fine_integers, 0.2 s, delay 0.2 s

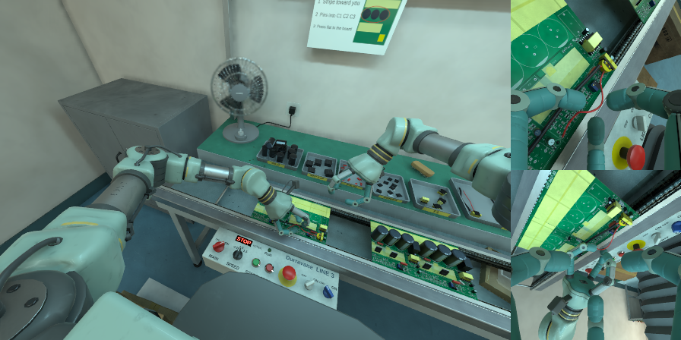R 572 -29 215, -33 40 -86, -94 -23 26, 55, tips 0 -36 137, 31 18 137, -31 17 136. L 485 49 107, 2 -77 -64, -17 -64 75, 24, tips 0 20 132, 17 -10 133, -17 -10 133. Base. Head 22 42. Camera 105 75 679, 68 26 -68, 38 -93 3
57154,-2905,21471,-22542,18889,8082,5485,0,-3555,13693,3055,1796,13652,-3068,1743,13641,48542,4930,10730,22624,-1836,1200,2385,0,2012,13249,1715,-979,13274,-1728,-987,13265,0,0,0,3850,7342

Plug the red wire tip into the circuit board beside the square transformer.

57153,-2936,21458,-22544,18893,8082,5541,0,-3558,13685,3079,1822,13661,-3102,1750,13651,48532,5800,11524,22634,-1839,1207,2362,0,2029,13260,1668,-984,13248,-1678,-983,13253,-4,-9,-2,3839,7341
